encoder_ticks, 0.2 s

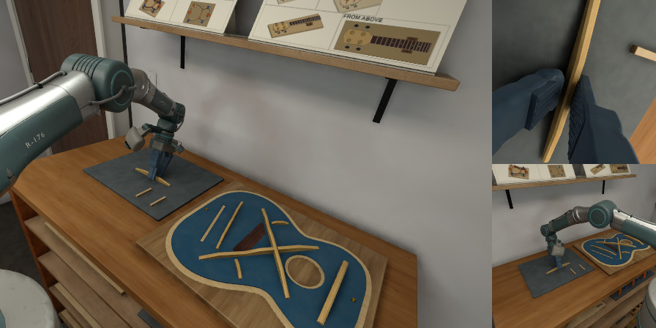R joints -21 69 51 7 82 -73, 628 257 21, -39 -1 -92, -92 -2 39, 12. Torso joints 273. Base. Camera 88 -383 548, 79 39 -47, 51 -85 14
1815,2837,2624,2131,2979,1218,12,273,0,0,2048

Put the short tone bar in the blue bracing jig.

1814,2838,2625,2131,2978,1219,8,272,0,0,2048
